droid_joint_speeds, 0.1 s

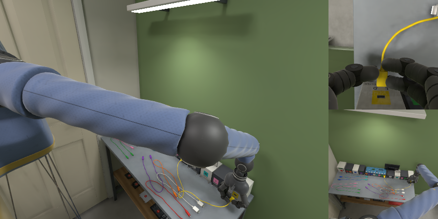R joints 73 67 -104 68 -59 7 10, 697 -767 45, 2 6 -100, 12 99 6, 6, tips 0 -18 159, 15 7 161, -15 15 160. Torso joints 889. Base. Camera 37 -882 814, 69 60 -41, 66 -75 1

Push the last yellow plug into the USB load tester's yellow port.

[0.00, -0.05, 0.00, -0.09, -0.02, 0.04, -0.03, 1.00, 0.000, 0.000, 0.000, 0.000, 0.000, 0.000, 0.000, 0.000, 0.000, 0.000, 0.000, 0.000, 0.00]
